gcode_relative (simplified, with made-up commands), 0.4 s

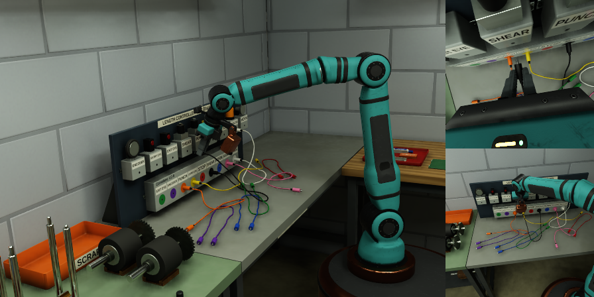R 579 452 194, 41 10 -90, 21 -98 -1, 13. Camera -695 1761 668, 64 -72 -25, -75 -65 -5

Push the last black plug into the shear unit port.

G91 G1 X7.4 Y1.7 Z0.9 A0.0 B0.0 C0.0 S0.0
